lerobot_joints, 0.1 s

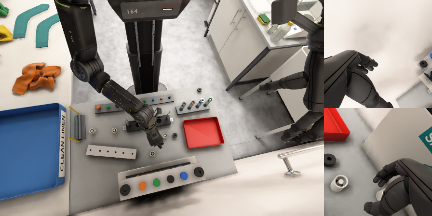R joints 18 15 -52 79 3 -46 34, 480 -31 70, 2 0 -100, 94 35 2, 38, tips 13 14 105, 20 64 106, 5 65 105, -8 34 56, -18 33 50. L joints 133 41 -115 104 89 -68 62, 547 157 595, 0 0 -100, -100 0 0, 81, tips 13 10 103, 18 -89 104, 3 -90 105, -11 -90 102, -24 -88 86. Torso joints 927. Base. Camera 591 -86 829, -34 14 -93, 20 98 8
{"right_j1.pos": 17.8, "right_j2.pos": 15.1, "right_j3.pos": -51.5, "right_j4.pos": 78.8, "right_j5.pos": 2.8, "right_j6.pos": -45.8, "right_j7.pos": 33.9, "right_grip.pos": 47, "right_thumb_x.pos": 12.7, "right_thumb_y.pos": 14.1, "right_thumb_z.pos": 104.5, "right_index_x.pos": 19.6, "right_index_y.pos": 64.3, "right_index_z.pos": 105.6, "right_middle_x.pos": 5.5, "right_middle_y.pos": 64.9, "right_middle_z.pos": 105.1, "right_ring_x.pos": -8.2, "right_ring_y.pos": 33.9, "right_ring_z.pos": 56.0, "right_little_x.pos": -18.3, "right_little_y.pos": 32.8, "right_little_z.pos": 50.5, "left_j1.pos": 133.0, "left_j2.pos": 41.5, "left_j3.pos": -115.2, "left_j4.pos": 104.2, "left_j5.pos": 89.2, "left_j6.pos": -68.3, "left_j7.pos": 61.9, "left_grip.pos": 100, "left_thumb_x.pos": 12.6, "left_thumb_y.pos": 10.3, "left_thumb_z.pos": 103.3, "left_index_x.pos": 17.7, "left_index_y.pos": -89.0, "left_index_z.pos": 104.3, "left_middle_x.pos": 3.3, "left_middle_y.pos": -89.5, "left_middle_z.pos": 105.2, "left_ring_x.pos": -10.5, "left_ring_y.pos": -90.1, "left_ring_z.pos": 102.1, "left_little_x.pos": -23.7, "left_little_y.pos": -87.9, "left_little_z.pos": 85.7, "t1.pos": 927.5, "forward.pos": 0.0, "left.pos": 0.0, "turn_left.pos": 0.0}

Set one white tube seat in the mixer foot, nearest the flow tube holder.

{"right_j1.pos": 19.1, "right_j2.pos": 14.5, "right_j3.pos": -54.7, "right_j4.pos": 81.0, "right_j5.pos": 4.5, "right_j6.pos": -47.5, "right_j7.pos": 32.1, "right_grip.pos": 47, "right_thumb_x.pos": 12.8, "right_thumb_y.pos": 13.8, "right_thumb_z.pos": 104.5, "right_index_x.pos": 19.6, "right_index_y.pos": 64.4, "right_index_z.pos": 105.6, "right_middle_x.pos": 5.4, "right_middle_y.pos": 64.2, "right_middle_z.pos": 105.4, "right_ring_x.pos": -8.2, "right_ring_y.pos": 33.9, "right_ring_z.pos": 56.3, "right_little_x.pos": -18.0, "right_little_y.pos": 32.1, "right_little_z.pos": 49.9, "left_j1.pos": 133.1, "left_j2.pos": 41.4, "left_j3.pos": -115.2, "left_j4.pos": 104.1, "left_j5.pos": 89.3, "left_j6.pos": -68.4, "left_j7.pos": 61.7, "left_grip.pos": 100, "left_thumb_x.pos": 12.6, "left_thumb_y.pos": 10.3, "left_thumb_z.pos": 103.3, "left_index_x.pos": 17.7, "left_index_y.pos": -89.0, "left_index_z.pos": 104.3, "left_middle_x.pos": 3.3, "left_middle_y.pos": -89.5, "left_middle_z.pos": 105.2, "left_ring_x.pos": -10.5, "left_ring_y.pos": -90.1, "left_ring_z.pos": 102.1, "left_little_x.pos": -23.7, "left_little_y.pos": -87.9, "left_little_z.pos": 85.7, "t1.pos": 926.4, "forward.pos": 0.1, "left.pos": 0.0, "turn_left.pos": 0.0}
